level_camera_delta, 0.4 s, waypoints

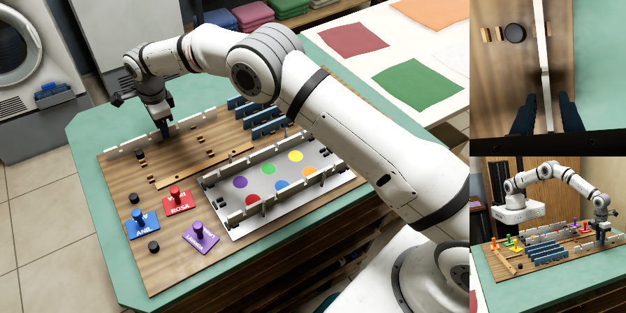R -232 678 669, 0 100 1, -48 -1 88, 28. Base. Camera 719, -4 77 64, 100 5 0

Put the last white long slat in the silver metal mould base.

R499502500500500500472 B500500500
